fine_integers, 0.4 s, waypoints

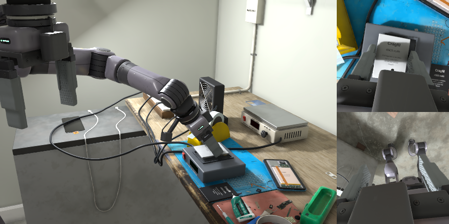R 399 67 325, 0 0 -100, 0 -100 0, 94. L 523 539 70, 38 42 -82, 70 -71 -4, 61. Camera 769 -274 497, -40 84 -36, 90 43 0
39874,6726,32527,-31413,36,-10,9400,52306,53864,7014,-25703,-10337,-7811,6147

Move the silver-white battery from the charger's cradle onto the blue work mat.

39828,6664,32566,-31406,36,-21,9400,52219,53820,8786,-25862,-10607,-8152,6011
